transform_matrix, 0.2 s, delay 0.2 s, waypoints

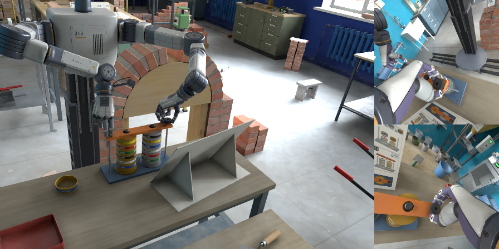R 540 -59 216, 0 0 -100, 93 -36 0, 26, tips 15 25 124, 24 66 125, 6 66 125, -9 40 59, -21 40 53. L 540 201 215, 0 1 -100, 63 78 1, 26, tips 14 -26 124, 24 -66 125, 6 -67 125, -10 -40 58, -21 -40 52. Base. Camera 1555 -395 856, -72 50 -49, 52 85 10
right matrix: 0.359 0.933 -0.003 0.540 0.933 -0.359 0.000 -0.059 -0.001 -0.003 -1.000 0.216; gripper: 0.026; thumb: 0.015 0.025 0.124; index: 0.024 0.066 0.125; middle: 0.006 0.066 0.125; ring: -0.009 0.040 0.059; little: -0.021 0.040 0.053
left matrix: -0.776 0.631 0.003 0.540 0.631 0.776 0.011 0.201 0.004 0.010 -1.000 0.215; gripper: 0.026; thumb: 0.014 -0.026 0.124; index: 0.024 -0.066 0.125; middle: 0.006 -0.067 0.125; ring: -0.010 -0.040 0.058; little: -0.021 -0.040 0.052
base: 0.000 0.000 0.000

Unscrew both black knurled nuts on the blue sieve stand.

right matrix: -0.520 0.854 -0.002 0.540 0.854 0.520 0.001 -0.060 0.002 -0.001 -1.000 0.216; gripper: 0.011; thumb: 0.016 0.041 0.120; index: 0.023 0.058 0.123; middle: 0.006 0.058 0.122; ring: -0.009 0.041 0.057; little: -0.021 0.041 0.051
left matrix: -0.973 -0.232 0.000 0.540 -0.232 0.973 0.001 0.200 -0.001 0.000 -1.000 0.216; gripper: 0.012; thumb: 0.016 -0.043 0.120; index: 0.022 -0.057 0.123; middle: 0.006 -0.059 0.122; ring: -0.010 -0.043 0.056
